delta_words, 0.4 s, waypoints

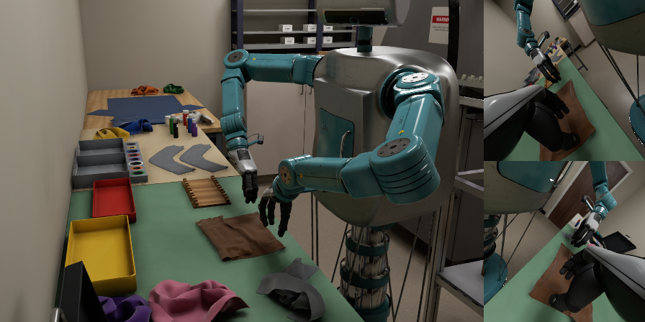R 19 522 1292, 2 100 -9, 24 -9 -97, 42, tips 15 18 124, 21 75 125, 4 75 125. L 82 522 1089, -4 100 8, 43 9 -90, 42, tips 15 -18 124, 21 -75 125, 4 -75 125. Base. Camera 589, 0 31 95, 100 0 0

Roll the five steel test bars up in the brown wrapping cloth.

R right 20 down 50 near 17 tipaway 3 ccw 2 tipleft 1 open 1t500499500i500500500m500501500 L right 2 down 50 away 32 tipnear 3 cw 8 tipright 1 open 1t500500500i500499500m500499500 B500500500
